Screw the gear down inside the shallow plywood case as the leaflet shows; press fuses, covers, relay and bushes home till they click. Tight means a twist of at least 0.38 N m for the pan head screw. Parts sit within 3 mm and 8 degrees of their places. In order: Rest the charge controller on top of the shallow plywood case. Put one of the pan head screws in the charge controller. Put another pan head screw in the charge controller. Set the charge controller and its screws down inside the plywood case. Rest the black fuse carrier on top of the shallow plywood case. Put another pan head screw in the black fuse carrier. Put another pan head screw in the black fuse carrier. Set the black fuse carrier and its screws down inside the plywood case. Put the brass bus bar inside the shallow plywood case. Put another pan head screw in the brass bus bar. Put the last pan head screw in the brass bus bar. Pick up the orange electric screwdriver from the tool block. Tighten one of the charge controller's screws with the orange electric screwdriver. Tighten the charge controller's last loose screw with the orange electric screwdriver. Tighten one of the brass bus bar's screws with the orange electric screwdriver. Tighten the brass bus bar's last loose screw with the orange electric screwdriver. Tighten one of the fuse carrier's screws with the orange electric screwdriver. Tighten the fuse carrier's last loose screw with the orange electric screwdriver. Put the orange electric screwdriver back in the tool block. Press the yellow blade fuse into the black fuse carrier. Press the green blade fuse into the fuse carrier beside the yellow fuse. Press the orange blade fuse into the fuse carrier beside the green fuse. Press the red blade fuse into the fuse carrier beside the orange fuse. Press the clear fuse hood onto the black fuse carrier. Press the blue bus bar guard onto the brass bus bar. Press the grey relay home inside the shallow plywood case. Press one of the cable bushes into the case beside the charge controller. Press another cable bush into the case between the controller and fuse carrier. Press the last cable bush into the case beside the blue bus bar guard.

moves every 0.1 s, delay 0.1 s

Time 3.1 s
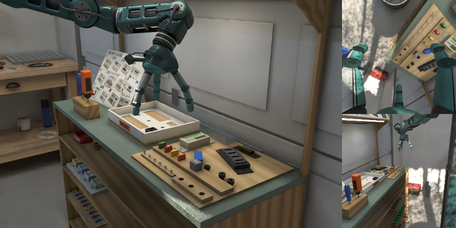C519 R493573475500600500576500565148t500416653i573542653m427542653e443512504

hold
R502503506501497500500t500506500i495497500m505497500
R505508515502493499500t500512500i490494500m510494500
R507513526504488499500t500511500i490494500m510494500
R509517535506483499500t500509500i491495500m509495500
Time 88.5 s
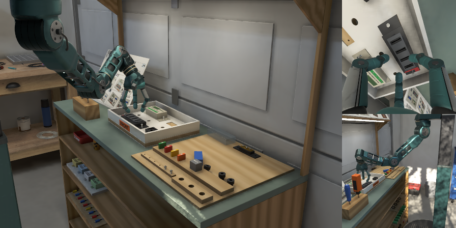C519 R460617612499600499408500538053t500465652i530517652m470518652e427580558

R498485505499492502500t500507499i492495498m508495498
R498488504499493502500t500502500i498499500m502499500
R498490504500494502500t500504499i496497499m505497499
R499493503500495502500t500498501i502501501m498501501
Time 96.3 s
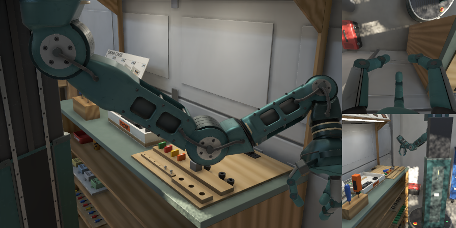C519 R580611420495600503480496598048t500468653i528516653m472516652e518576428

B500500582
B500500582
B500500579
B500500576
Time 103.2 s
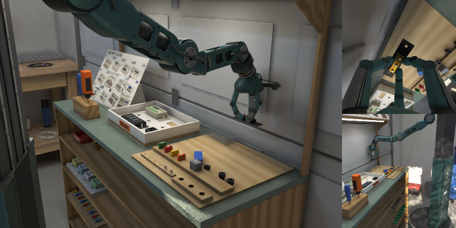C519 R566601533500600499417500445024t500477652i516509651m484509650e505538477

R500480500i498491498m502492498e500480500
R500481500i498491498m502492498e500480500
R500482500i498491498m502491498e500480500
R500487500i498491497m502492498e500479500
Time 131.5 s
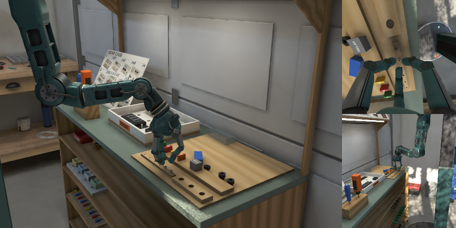C519 R495627499500600500401500516017t500483652i515508652m486508652e412568500

R500515501t500505500i496498500m504498500
R500512500
R500507500t500505500m504498500
R499503500t500505500i496498500m504498500
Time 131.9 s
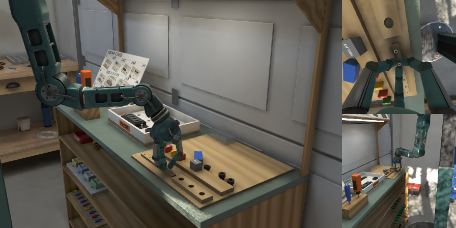C519 R495632499500600500401500515009t500488652i511507652m489506652e412568500

Rt500505500i496498500m504498500
Rt500501500i498499500m501500500
Rt500503498i496498497m504498497
Rt500504497i494497496m506497496
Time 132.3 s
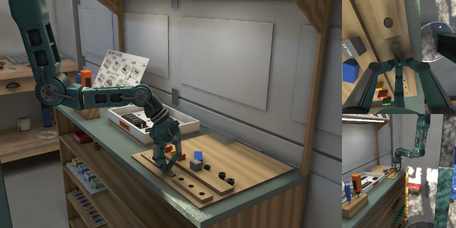C519 R495632499500600500401501516006t500489653i510506653m490506653e412568500

R500501500
hold
hold
R500493501
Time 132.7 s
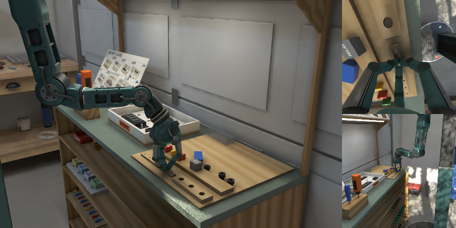C519 R495632499500600500401500516005t500490652i510506652m491505652e412568500

R500486504
R501483516500499500500
R502484530500498500500
R502483543500498500500
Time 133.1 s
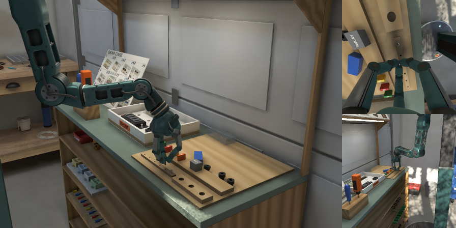C519 R495626506501600500401501514005t500490652i510506652m491505652e412568501

R502483550500498500500
R502483553500498500500
R502483554501497500500
R502483554501497501500
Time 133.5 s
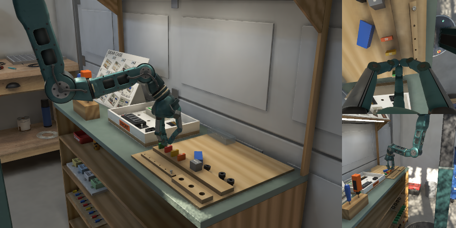C519 R496618528501600500401501511005t500490652i510506652m491505652e417567506

R502483554500497501500
R502484555500497500500
R502484554
R502484554501498500500
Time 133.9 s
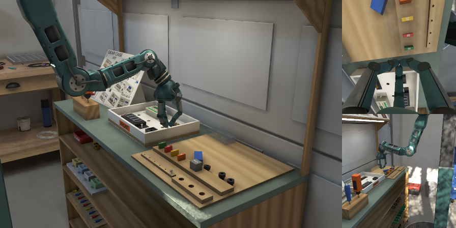C519 R497611552501600499400501507005t500490652i510506652m491505652e425563516

R502484555501497501500
R502484554500497501500
R502484554500497500500
R502485554501497500500
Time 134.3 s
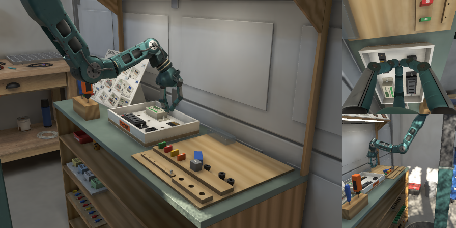C519 R498604575500600499400500503005t500490652i510506652m491505652e433556531

R502485554501497500500
R502485550
R501487543500498500500
R501490534
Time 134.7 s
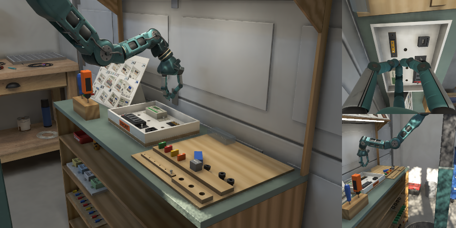C519 R498598597500600499400500499005t500490652i510506652m491505652e439544546

R501493523501499499500
R501496512
hold
hold
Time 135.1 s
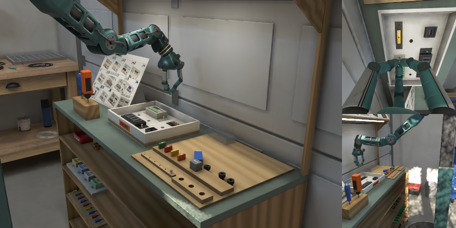C519 R499597603501600500400501498005t500490652i510506652m491505652e440539551

hold
R500500500
hold
R500504500e500503500
R500511500e500510500
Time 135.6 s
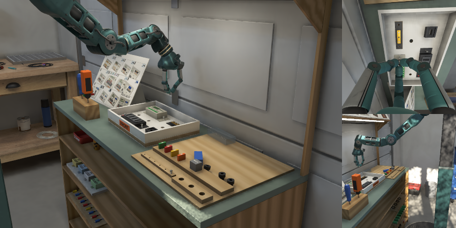C519 R499597603501600500400501498005t500490652i510506652m491505652e440539551

R500518499e500517500
R500523500e500519500
R500523500e501519500
R500521500e501519501
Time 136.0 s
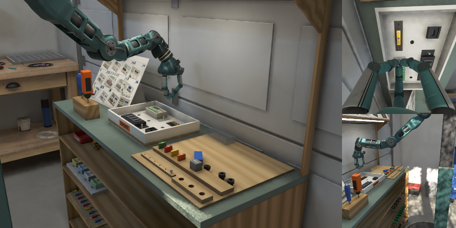C519 R499605603501600500400501498005t500490652i510506652m491505652e440547551

R500520500e501519500
R500518500e501519500
R500517500e500519500
R500518500e500519500
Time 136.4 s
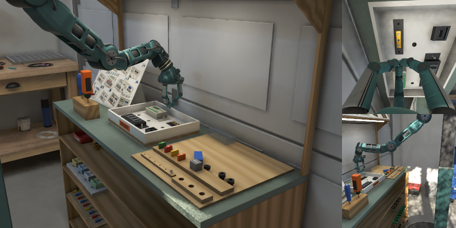C519 R499614603501600500400501498005t500490652i510506652m491505652e440555551

R500519500e500519500
R500519500e500519500
R500518500e500519500
R500517500e500519500
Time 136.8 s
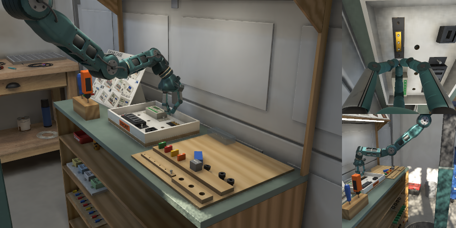C519 R499622603501600500400501498005t500490652i510506652m491505652e440564551

R500513500e500519500
R500507500e500513500
hold
hold
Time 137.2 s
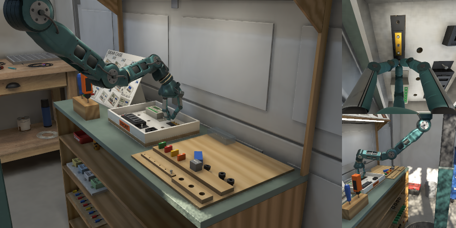C519 R499626603501600500400501498005t500490652i510506652m491505652e440569551

hold
hold
R500504499500500501500
R500507499
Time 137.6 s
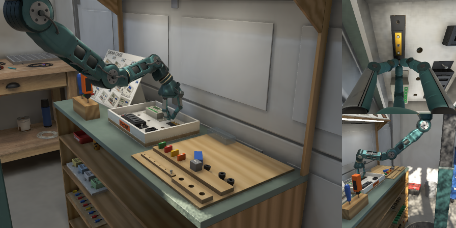C519 R499626603501600500400501498005t500490652i510506652m491505652e440569551

R500507499
R500506500
R500504500
hold
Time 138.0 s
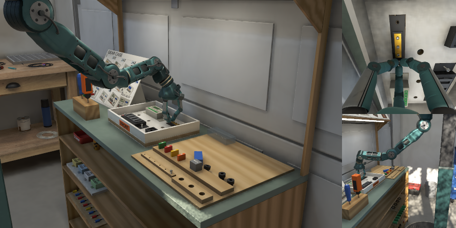C519 R499629603500600500400500498005t500490652i510506652m490506652e441569551

hold
Rt500503499i496498498m504498498
Rt500502499i497499499m503498499
Rt500501500i499500500m501499500
Rt500500499i501500500m500500499
Rt500499500i501501500m499500500
Rt500498500i502501500m498501500
Rt500498500i502501500m498501500
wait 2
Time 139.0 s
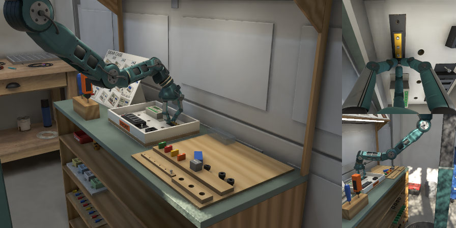C519 R499629603500600500400500498011t500487652i512507652m487507652e441569551

R500499500t500498500i501501500m499501500
R500490499t500497500
R500481495i501501500m499501500
R500479482499503500500t500498500i501501500
R500482467499506500500m499501500
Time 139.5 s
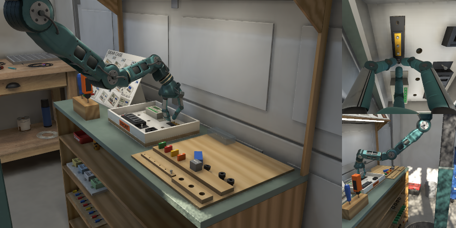C519 R499624601500600500400500499014t500484652i513508652m486508652e440571548

R500486456500508500500i501501500
R501491450500509501500
R501496447500509501500
R501498448499509501500
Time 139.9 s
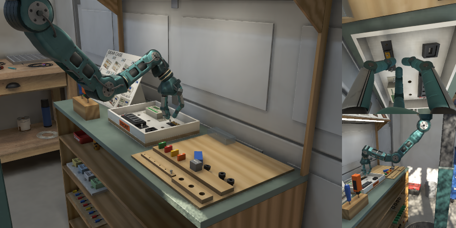C519 R499619582500600500401500511016t500483652i514508652m486508652e437581536

R500499448499510500500
R501500448499510500500
R501502447499509500500
R501502448499509501500
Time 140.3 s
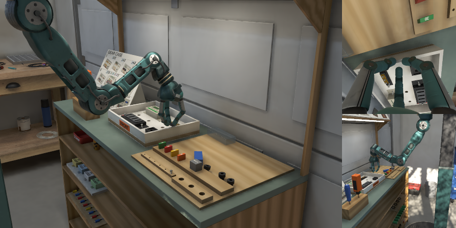C519 R499618560500600500403500525017t500483652i514508652m486508652e434588525

R501502448500510501500
R501503448500510500500
R500504449499509500500
R500504449499509500500
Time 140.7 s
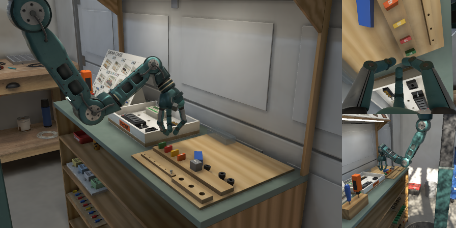C519 R500620537500600501408500539017t500483652i514508652m486508652e431592514

R501504448499509500500
R501505448499509500500
R501506449499509500500
R500507450499510500500
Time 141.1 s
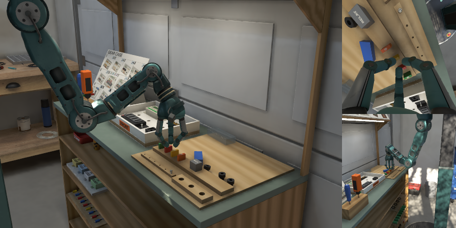C519 R500622514500600500414500551017t500483652i514508652m486508652e428594506

R500507455499509500500
R500507461499507500500
R500507470500505500500
R500506480500503500500
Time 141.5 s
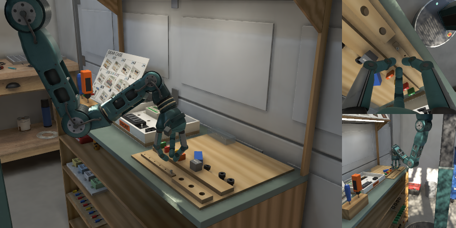C519 R500625496499600500421500561017t500483652i514508652m486508652e426595501

R500504490499502500500
hold
hold
hold
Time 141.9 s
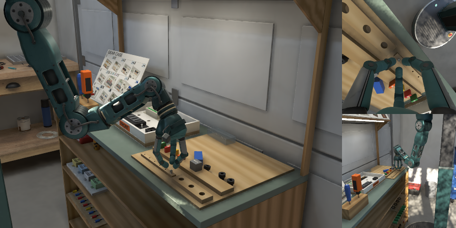C519 R500626492499600500422500563017t500483652i514508652m486508652e426595500

R500505500500500499500
R500511500
R500512500
R500509500t500502500i498499500m502499500
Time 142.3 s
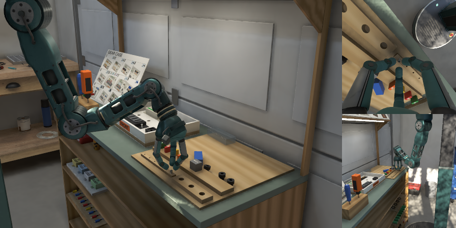C519 R500629492500600500422500563017t500483652i514508652m486508652e424595500

R500507500t500505500i496498500m504498500
R500506500m504497500
Rt500505500i496498500m505497500
Rt500505500i496498500m505497500
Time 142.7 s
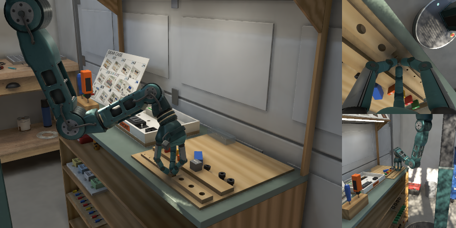C519 R500632492500600500422500563009t500488652i511506652m489506652e424595500

Rt500505500i496498500m505497500
Rt500502499i496498498m504498498
Rt500503497i494496496m506497496
Rm506497495
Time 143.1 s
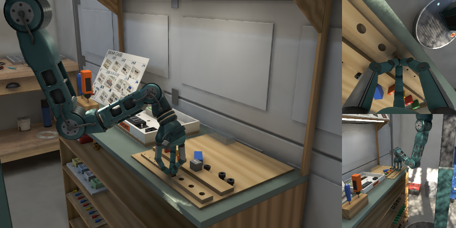C519 R500632492500600500422500563005t500489653i510506653m491505653e424595500

Rm505497496
Rt500504498i495497497
hold
hold
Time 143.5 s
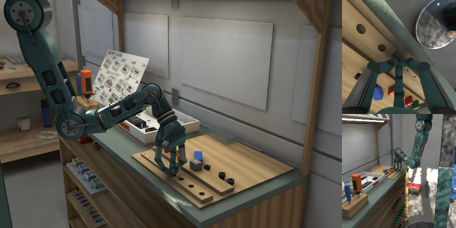C519 R500632492500600500422500563005t500489652i510506652m491505652e424595500

R500493501
R500486503500499500500
R502483514501497500500
R504483527501494500500
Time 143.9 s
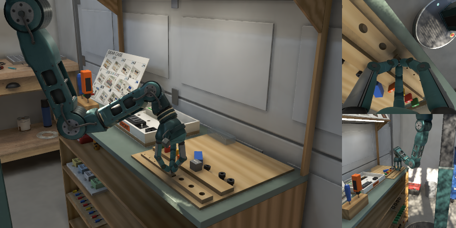C519 R500628493500600500422500562005t500489652i510506652m491505652e425595501

R505484538501492500500
R506483545502490500500
R506483550502489500500
R506485551502489500500
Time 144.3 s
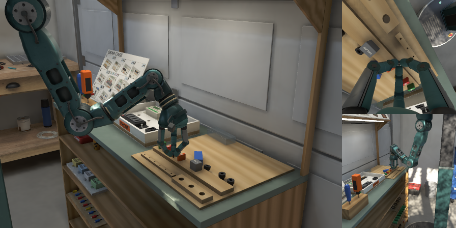C519 R502621510501600502414500551005t500489652i510506652m491505652e430593507

R506487551502489501500
R507487551502489501500
R507488552502488501500
R506490552502488500500
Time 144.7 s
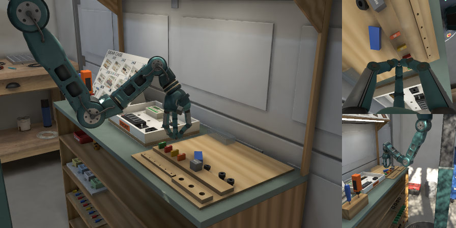C519 R505615533499600504407498536005t500489652i510506652m491505652e437589516

R506492552503489500500
R507494552503489500500
R507497553502488501500m504497498
R507500553502488501500
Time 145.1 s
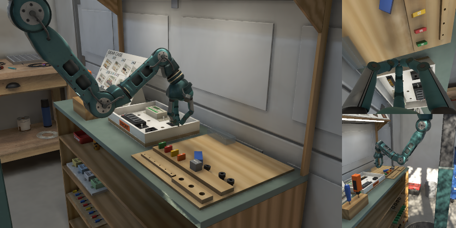C519 R508612556498600506402496519005t500489652i510506652m491505652e443583526

R507506552502489500500
R506513549502489500500
R505521540502491500500
R504527528502494500500
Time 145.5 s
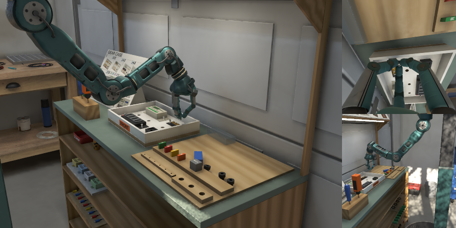C519 R510616577495600507400495502005t500489652i510506652m490505652e446576535

R502527515
R501521506501499499500
R501512501501499499500
hold
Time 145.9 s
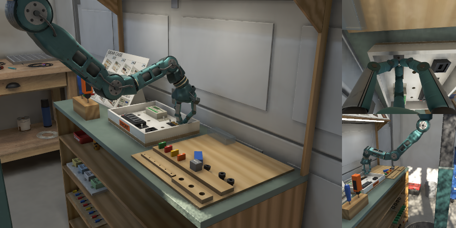C519 R511626584494600508400495498005t500489652i510506652m490505652e446575537

R500501499
hold
hold
hold
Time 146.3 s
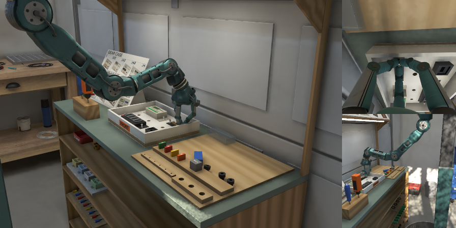C519 R511626584495599509400495497005t500489652i510506652m490505652e446576536

R501499500
hold
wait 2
R500504500
R499507500m504496498
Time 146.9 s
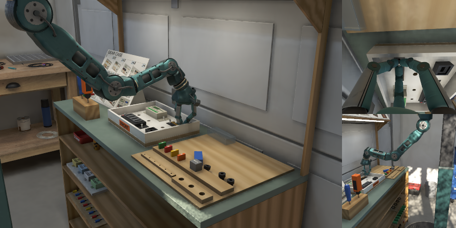C519 R511626584495599509400495498005t500489652i510506652m490505652e446575536

R499508500m504496498
R499507501m504496498
Rm504496497
Rm504496497
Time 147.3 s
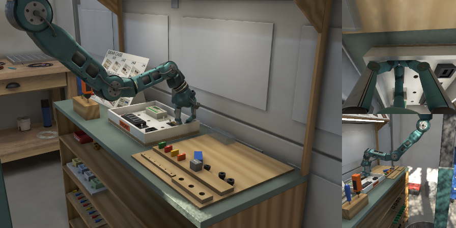C519 R511629584495599509400495498005t500490652i509505652m490506653e446576536

Rm504496498
Rm505496498
Ri496497498m505496498
Rm505495497
Rt500501500i498499499m503498499
Rt500501500i500500499m500500499
Rt500499500i501501500m499501500
Rt500498500i502501500m498501500
Rt500497499i502501500m498501500
Rt500498500m498501500
